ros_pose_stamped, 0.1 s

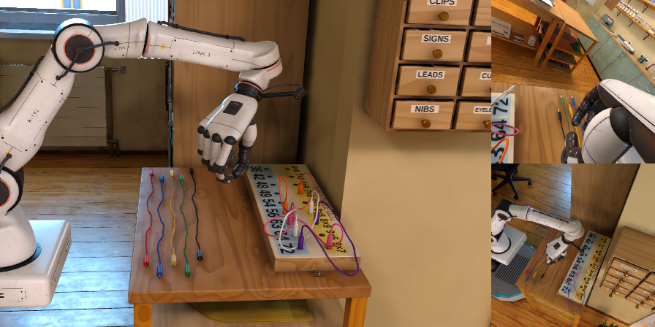R 581 -9 928, -3 -1 -100, -61 -79 3, 3, tips 24 49 155, 26 85 156, 9 61 105, -14 57 94, -31 55 85. Base. Camera 454 -1250 1438, 12 93 -35, 99 -11 5
pose: {position: {x: 0.5806, y: -0.0089, z: 0.9279}, orientation: {x: 0.946, y: -0.323, z: -0.013, w: 0.012}}
gripper: {position: 0.0032}
thumb: {thumb_x: 0.0243, thumb_y: 0.0487, thumb_z: 0.1546}
index: {index_x: 0.0255, index_y: 0.0850, index_z: 0.1565}
middle: {middle_x: 0.0089, middle_y: 0.0614, middle_z: 0.1053}
ring: {ring_x: -0.0142, ring_y: 0.0572, ring_z: 0.0939}
little: {little_x: -0.0305, little_y: 0.0551, little_z: 0.0848}
base: {forward: 0.0000, left: 0.0000, turn_left: 0.000}

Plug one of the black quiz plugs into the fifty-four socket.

pose: {position: {x: 0.5625, y: -0.0248, z: 0.9161}, orientation: {x: 0.879, y: -0.475, z: 0.017, w: 0.033}}
thumb: {thumb_x: 0.0241, thumb_y: 0.0483, thumb_z: 0.1551}
index: {index_x: 0.0254, index_y: 0.0848, index_z: 0.1565}
middle: {middle_x: 0.0083, middle_y: 0.0615, middle_z: 0.1057}
ring: {ring_x: -0.0142, ring_y: 0.0573, ring_z: 0.0938}
little: {little_x: -0.0302, little_y: 0.0551, little_z: 0.0849}
